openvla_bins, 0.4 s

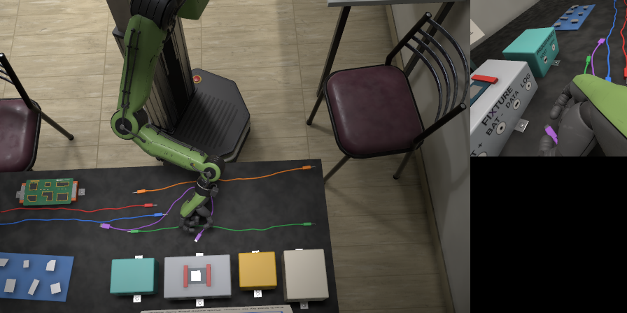R -111 238 1443, 29 87 41, -96 26 13, 15, tips 17 26 106, 17 67 108, 7 43 74, -10 40 66. Base. Camera 1471, -2 -37 -93

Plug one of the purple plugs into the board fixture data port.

125 132 130 146 145 179 22 128 133 126 129 123 126 128 128 128 128 128 127 128 128 128
